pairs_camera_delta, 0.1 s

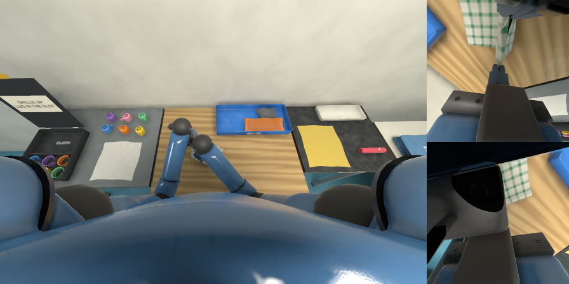R -43 74 754, 0 29 96, 66 -72 22, 3. L -125 11 785, 1 32 95, -66 71 -24, 2. Base. Head 0 63. Camera 1627, 0 -46 -89

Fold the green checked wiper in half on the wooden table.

R: position x=+5 y=-4 z=+3 rotation rx=-0.8 ry=-0.9 rz=-1.2 grip=-2 | L: position x=+3 y=-2 z=+1 rotation rx=+0.5 ry=-0.9 rz=-1.2 grip=-2 | head pan=-0.1 tilt=-0.1
